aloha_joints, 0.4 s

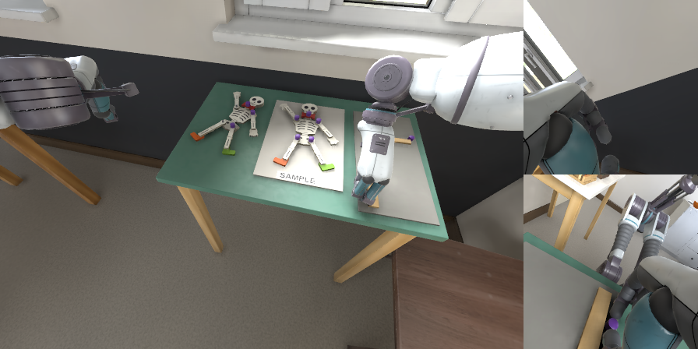R joints 133 54 -113 111 122 -87 -115, 553 -243 5, 0 -1 -100, -96 27 0, 7, tips 24 39 133, 26 77 136, 8 54 93. L joints 146 73 -118 135 25 -86 99, 688 381 149, 36 22 -91, -79 -45 -42, 8, tips 25 -38 133, 26 -79 136, 9 -54 93. Torso joints 275. Base. Camera 252 2 474, 59 1 -81, 2 -100 0
[2.548, 1.280, -2.061, 2.361, 0.440, -1.504, 1.734, 0.07, 0.025, -0.038, 0.133, 0.026, -0.079, 0.136, 0.009, -0.054, 0.093, 2.315, 0.946, -1.965, 1.931, 2.128, -1.514, -2.006, 0.05, 0.024, 0.039, 0.133, 0.026, 0.077, 0.136, 0.008, 0.054, 0.093, 0.275, 0.000, 0.000, 0.000]

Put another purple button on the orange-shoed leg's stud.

[2.548, 1.280, -2.061, 2.361, 0.440, -1.504, 1.734, 0.07, 0.025, -0.038, 0.133, 0.026, -0.079, 0.136, 0.009, -0.054, 0.093, 2.315, 0.946, -1.965, 1.930, 2.126, -1.513, -2.007, 0.00, 0.024, 0.042, 0.133, 0.027, 0.071, 0.136, 0.008, 0.054, 0.093, 0.275, 0.000, 0.000, 0.000]
